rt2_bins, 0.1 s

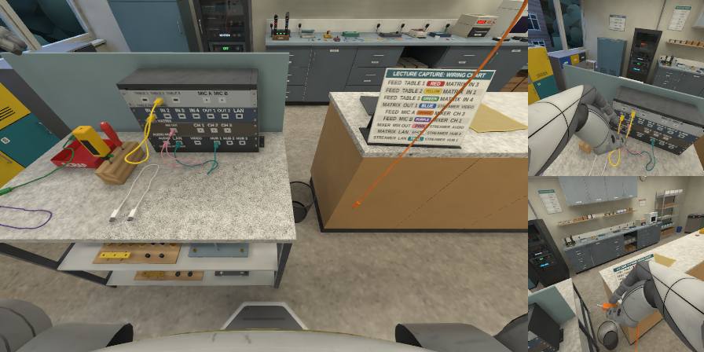R 492 -331 1423, 47 48 -74, 71 -71 0, 2, tips 16 35 134, 19 57 136, 7 49 67, -11 47 60. L 491 423 1342, 37 -53 -76, -82 -57 0, 12, tips 15 -31 134, 16 -70 135, 7 -47 80, -11 -44 71. Base. Head 0 48. Camera 132 1 1410, 67 0 -74, 0 -100 0

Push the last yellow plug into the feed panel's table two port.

0 128 128 128 128 128 128 255 128 128 128 128 128 128 128 128 128 128 128 128 128 128 128 128 128 128 226 128 128 128 128 128 128 128 128 128 128 128 128 128 128 128 128 128
